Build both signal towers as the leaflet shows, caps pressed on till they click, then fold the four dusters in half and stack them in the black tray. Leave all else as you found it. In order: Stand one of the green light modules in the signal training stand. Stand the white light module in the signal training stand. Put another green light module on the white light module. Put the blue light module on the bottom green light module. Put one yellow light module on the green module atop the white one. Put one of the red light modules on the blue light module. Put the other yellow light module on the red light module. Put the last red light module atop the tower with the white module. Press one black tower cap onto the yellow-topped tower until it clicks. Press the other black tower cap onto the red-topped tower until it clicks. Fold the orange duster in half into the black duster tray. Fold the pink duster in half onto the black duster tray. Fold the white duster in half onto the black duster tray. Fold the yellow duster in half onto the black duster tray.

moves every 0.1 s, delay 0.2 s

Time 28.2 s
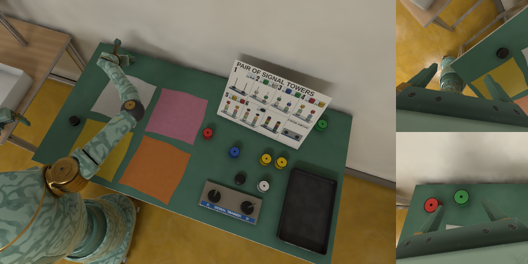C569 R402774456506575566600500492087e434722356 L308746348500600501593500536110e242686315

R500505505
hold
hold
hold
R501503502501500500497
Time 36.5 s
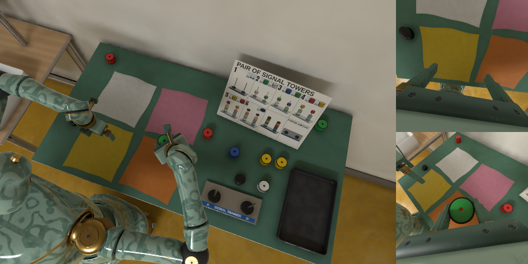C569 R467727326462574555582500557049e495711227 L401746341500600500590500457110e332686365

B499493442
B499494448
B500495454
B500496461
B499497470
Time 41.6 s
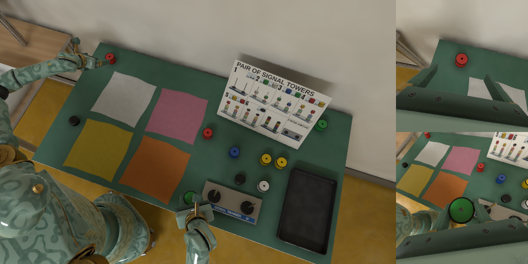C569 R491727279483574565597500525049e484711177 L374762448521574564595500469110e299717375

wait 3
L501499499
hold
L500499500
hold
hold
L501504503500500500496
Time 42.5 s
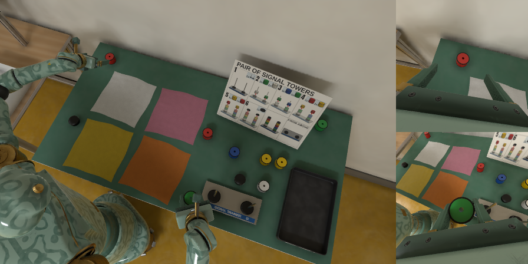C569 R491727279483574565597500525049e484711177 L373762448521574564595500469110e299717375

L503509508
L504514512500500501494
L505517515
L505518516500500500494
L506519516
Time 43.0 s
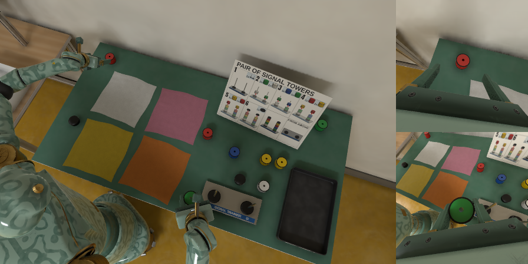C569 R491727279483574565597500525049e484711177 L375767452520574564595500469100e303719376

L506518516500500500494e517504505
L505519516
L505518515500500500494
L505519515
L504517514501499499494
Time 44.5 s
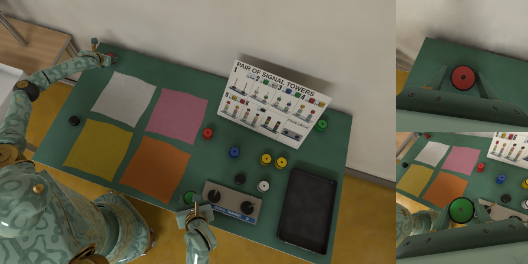C569 R491727279483574565597500525049e484711177 L381788468520575563595500470066e323728381

L500500500501500500494
hold
L500500499500500500494
hold
L499499500500500500494
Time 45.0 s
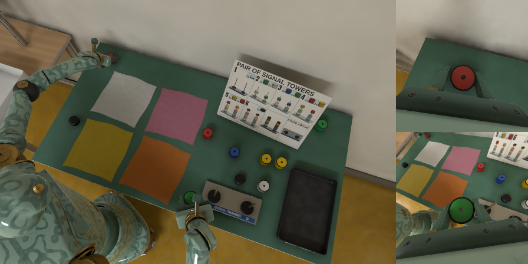C569 R491727279483574565597500525049e484711177 L381788468520574564595501470050e323728381

L499499500
hold
hold
L499489498
L499478496
L500470492
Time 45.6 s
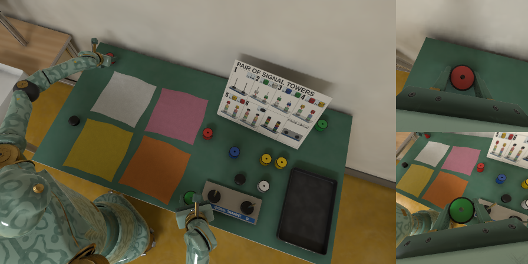C569 R491727279483574565597500525049e484711177 L381788468520574564595501470050e323728381

L501466486500501500500
L504468479499506500500
L506472473499512500500
L508476467500515500500
L509478462500516499500e475489493
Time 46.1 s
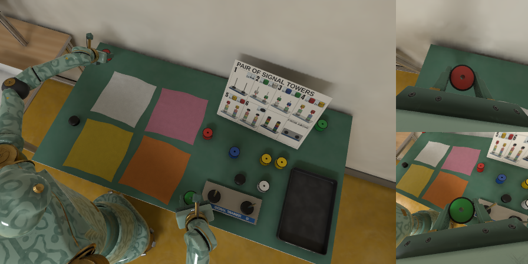C569 R491727279483574565597500525049e484711177 L381773462522575563594500466050e314722380

L509479460499516500500e478489493
L509481460499515500500
L510481460499515500500
L510481460499516500500
L509481459500516500500
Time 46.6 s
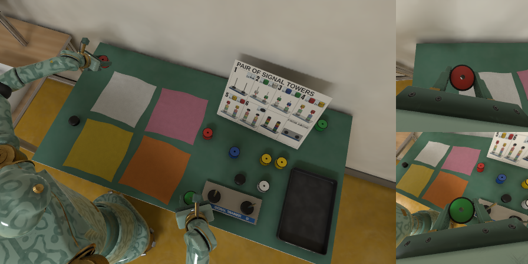C569 R491727279483574565597500525049e484711177 L386761442539574554581501441050e301717376

L509480459500516499500
L509480460499515500500
L509480460499515500500
L509481460499516500500
L509480459499516500500
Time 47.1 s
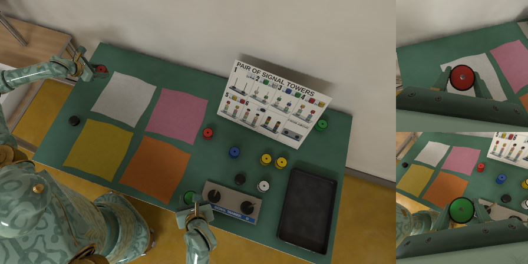C569 R491727279483574565597500525049e484711177 L391750420553574541561500420050e294714372

L508480458500516500500
L509480458500516499500
L509480459499516500500
L508481459499516500500
L507482462499514500500
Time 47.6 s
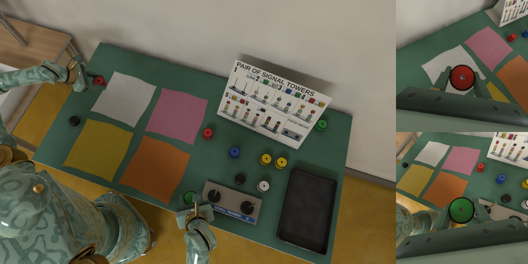C569 R491727279483574565597500525049e484711177 L396739398563574524535500406050e291713371

L506484466500513500500
L506487473500511500500
L504491481499507500500
L502495490499504499500
hold
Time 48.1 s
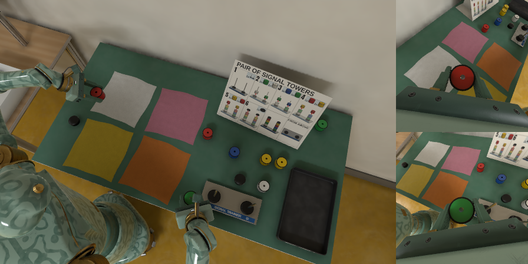C569 R491727279483574565597500525049e484711177 L399731379566575507511500401050e293711372

L499499500500500500500
hold
hold
hold
B500498501
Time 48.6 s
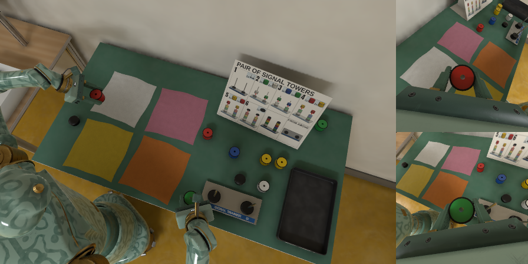C569 R491727279483574565597500525049e484711177 L400729376567574505508499400050e294711372

B500495503
B499491506
B499487509
B499484512
B499481514
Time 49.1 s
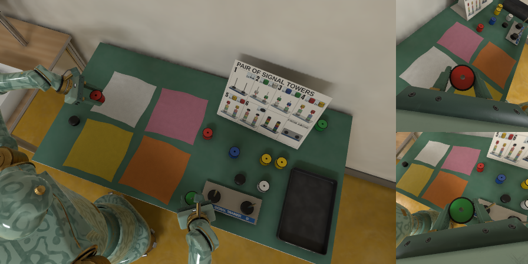C569 R492727279482574564596500526049e486711176 L400729375567574506509499400050e294711370

B499476516
B499473518
B499470521
B499467523
B498464525
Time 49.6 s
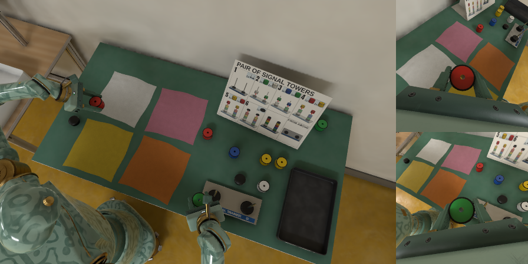C569 R499727278478574563595500532049e497711175 L401729367566574510515499401050e295711357

B498460528
B499457530
B499455531
B498452533
B498450535
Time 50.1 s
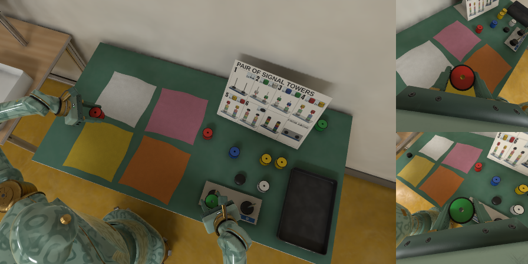C569 R509727277472574561591500542049e518711175 L402729356565574517526499403050e298711335

B498448536
B498447537
B499445539
B499443540
B498442540
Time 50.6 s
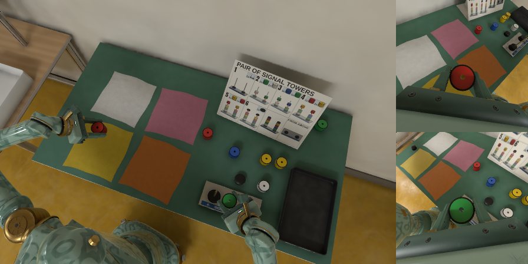C569 R523727277464574556584500554049e546711177 L407729340562574526539499408050e306711306

B498442540
B499441541
B499438543
B498438543
B498438543
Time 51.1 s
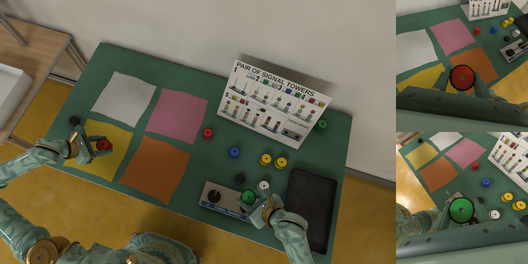C569 R539727280455574550574500567049e577711184 L414729324557574535553499415050e320711275

B499438543
B499439543
B498440542
B498441541
B499442540
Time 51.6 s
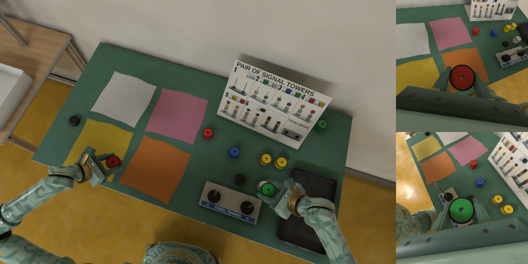C569 R556727285448574542562500578049e609711198 L425729308550574544566500425050e341711244

B499442540
B498443539
B498446538
B499448537
B499449536
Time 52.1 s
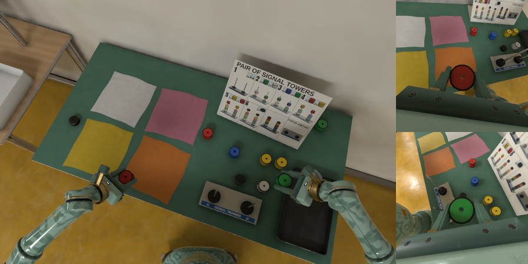C569 R570727293442574533549500587049e636711215 L438729295543574551577500436050e364711218

B498452533
B498453532
B499456530
B499459529
B498463526
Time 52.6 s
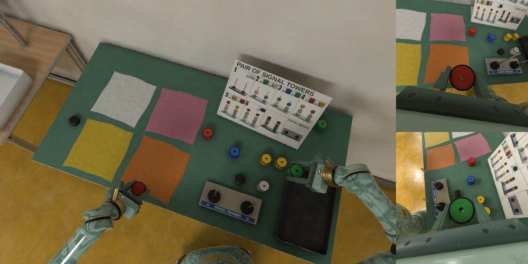C569 R581727301438574525537500593049e657711233 L449729285536574556585500447050e387711199

B498465524
B499469522
B499471520
B499475517
B499478515
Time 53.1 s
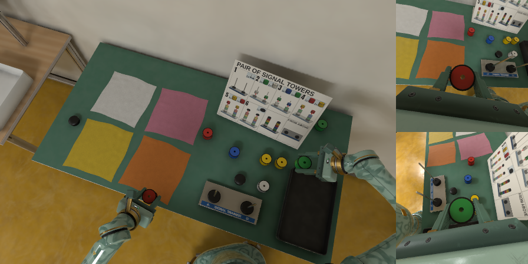C569 R588727308436574519528500596049e671711248 L458729280530574560589500455050e405711188

B499482513
B499486510
B499490507
B500493505
hold
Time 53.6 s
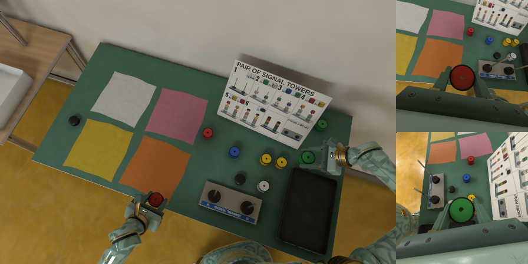C569 R592727312435574516524500597049e678711256 L463729277527574561592500460050e416711182

hold
hold
hold
hold
hold
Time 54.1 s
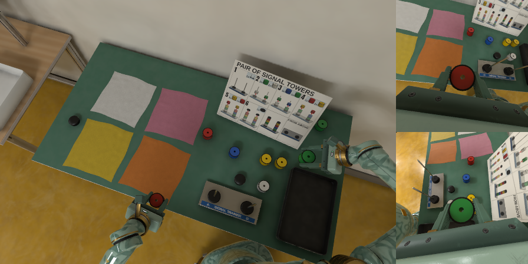C569 R592727312435574515523500597049e679711258 L464729277527574561592499460050e418711181

hold
R494500494500498500500
R486502487500496500500
R479503482500494500500
R475504478500492500500
R473504476500491500500
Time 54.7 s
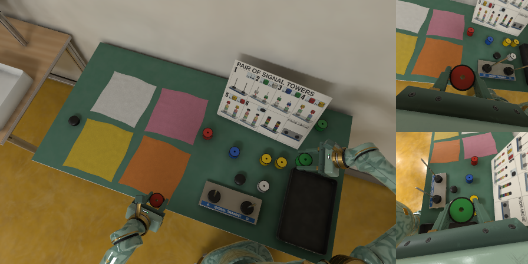C569 R588728308434574513519500598049e679711259 L464729277527574561592500460050e418711181

R473504476500491500500
R473504476500492500500
R473504476500492501500
R473504475500491501500
R473504476500491500500
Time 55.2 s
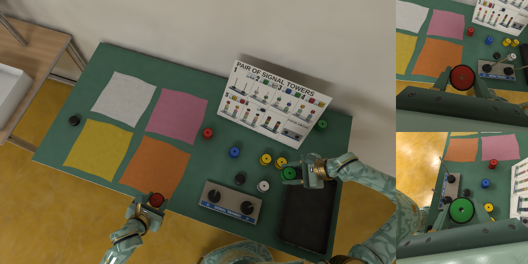C569 R573730295433575502503500600049e674711266 L464729277527574561592500460050e418711181

R473504476500492500500e483497518
R473504476500492500500e482496518
R474504476500492500500
R474504476500492500500
R476504478500492500500
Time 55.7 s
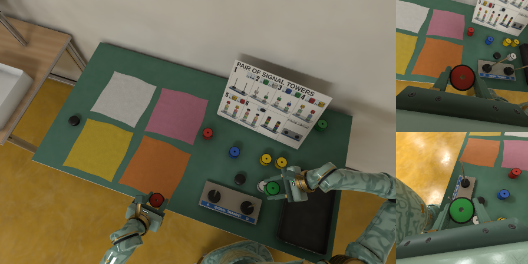C569 R558733282434575491487500599049e665710275 L464729277527574561592500460050e418711181

R479504481500493501500
R484502485500495501500
R489501489500496500500
R495500494
hold
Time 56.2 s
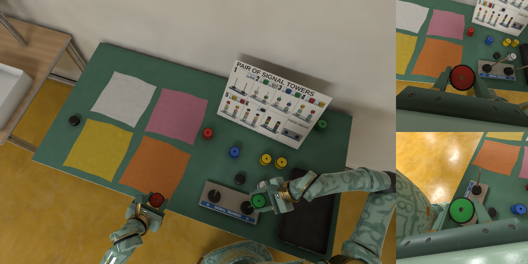C569 R546735271435574483474500597049e654710284 L464729277527574561592500460050e418711181

hold
hold
R500500500
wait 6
R502502499
R503504499
R503506499499500501500
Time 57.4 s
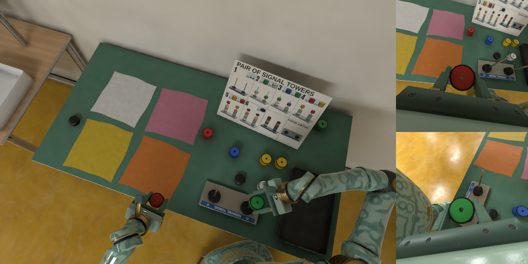C569 R546735270436574482473500596049e652710285 L464729277527574561592499460050e418711181

R503507498
R502508499
R501508499
R501508499
R501507500
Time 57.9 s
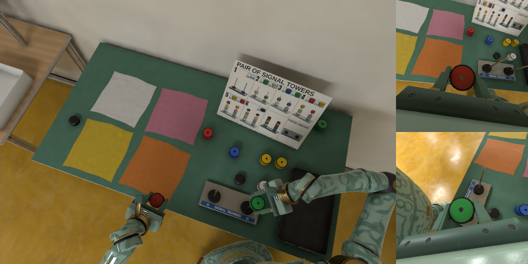C569 R547739270435574482473500596049e654713284 L464729277527574561592499460050e418711181

R500505500
R500504499
hold
hold
hold
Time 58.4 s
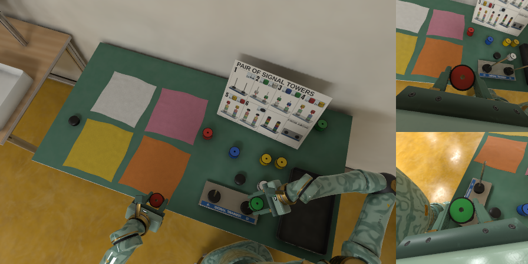C569 R547743270435574482473500596049e654715284 L464729277527574561592499460050e418711181

R501503500
R501508500
R501513499
R501517499
R501518500
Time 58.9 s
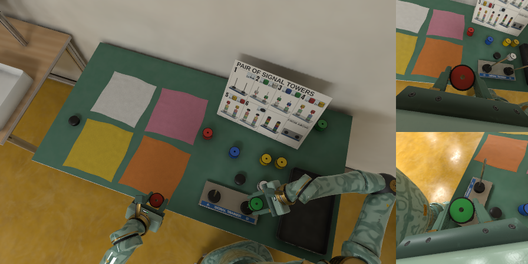C569 R547745270435574482473500596049e654716284 L464729277527574561592499460050e418711181

R501518500
R501518499500500499500
R501518499
R501518500
R501518500
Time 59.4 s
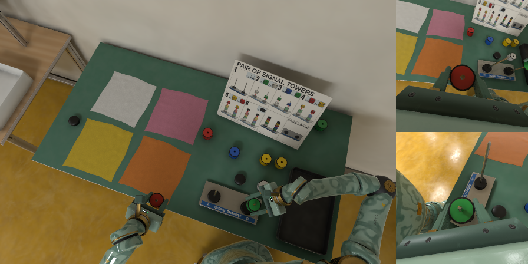C569 R547756270435574482473501596049e655722283 L464729277527574561592499460050e418711181

R501517500
R501518500
R501518499
R501518499
R501518500
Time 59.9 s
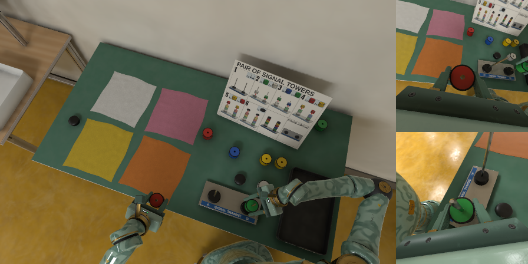C569 R547766270435574481473501596049e655728282 L464729277527574561592499460050e418711181

R501517500
R501516500
R501514500
R501511500
R501508500
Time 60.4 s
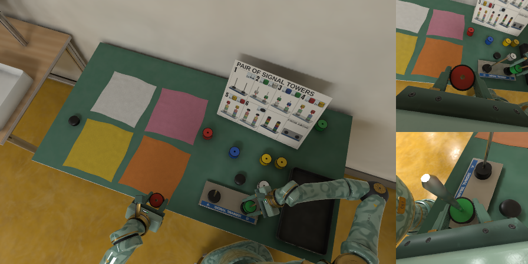C569 R547776270435574482473501596049e655733280 L464729277527574561592499460050e418711181

R501504500
hold
hold
R501501500
R501502500
R501503500
